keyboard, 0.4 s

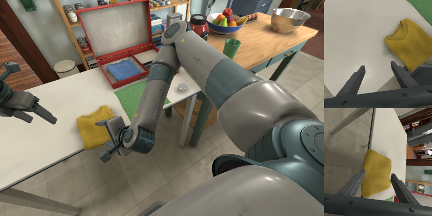R -238 523 309, -68 60 43, -32 -77 56, 80. L -461 454 327, -6 98 21, 100 6 -2, 80. Base. Camera 607, 0 76 65, 100 0 0

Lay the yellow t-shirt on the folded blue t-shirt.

R> d27 f8 w19 i3 e5 l4
